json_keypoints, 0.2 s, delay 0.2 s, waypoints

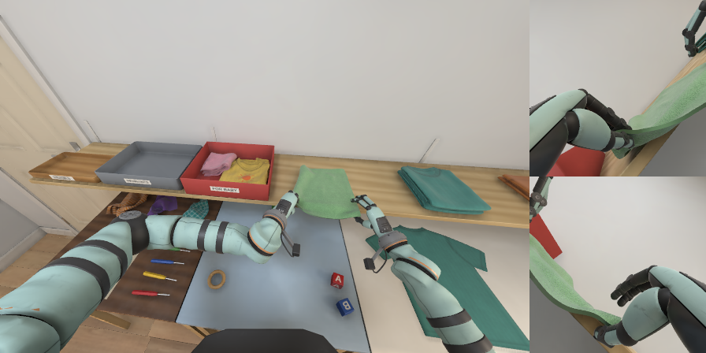R 443 -291 348, 83 20 -52, 51 12 85, 39, tips 13 13 105, 18 65 106, 4 64 105. L 456 -96 363, 64 -34 -69, -61 33 -72, 0, tips 13 -31 106, 19 -43 106, 7 -41 107. Base. Head 0 40. Camera 80 -2 793, 76 0 -65, 0 -100 0
{"right": {"points": [343.3, -315.3, 411.3, 427.6, -294.6, 323.3, 457.7, -287.4, 373.6], "thumb": [12.8, 12.9, 104.7], "index": [17.8, 64.5, 105.6], "middle": [3.7, 64.4, 105.5]}, "left": {"points": [379.9, -55.2, 446.2, 450.4, -93.0, 356.2, 462.5, -99.5, 370.6], "thumb": [12.9, -31.3, 106.1], "index": [19.1, -43.3, 105.9], "middle": [6.9, -41.4, 106.8]}, "base": [0.0, 0.0, 0.000], "head": [0.000, 0.700]}

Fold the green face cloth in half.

{"right": {"points": [336.1, -316.3, 405.6, 427.6, -293.9, 327.5, 449.8, -288.5, 369.9], "thumb": [12.8, 19.8, 104.3], "index": [17.8, 56.9, 105.1], "middle": [3.7, 59.3, 105.5]}, "left": {"points": [380.2, -53.6, 445.2, 450.5, -92.7, 355.7, 462.5, -99.3, 370.2], "thumb": [15.4, -58.5, 95.1], "index": [15.9, -27.7, 99.0], "middle": [3.9, -31.0, 101.0]}, "base": [-0.3, -0.1, 0.000], "head": [0.002, 0.699]}
